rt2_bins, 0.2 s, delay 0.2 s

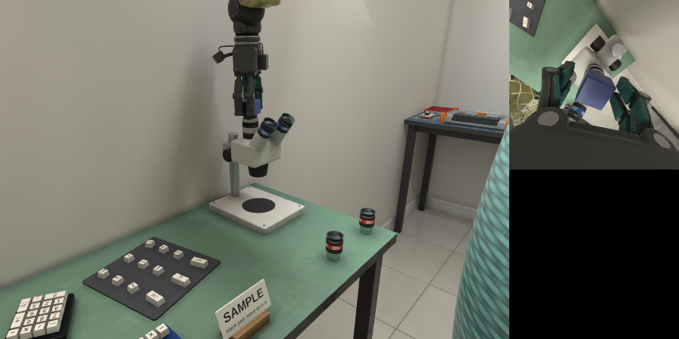R 799 -41 297, 1 -1 -100, 67 -74 1, 72. Camera 41 452 465, 78 -52 -35, -56 -83 -2

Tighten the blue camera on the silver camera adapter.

0 128 128 129 128 127 219 90
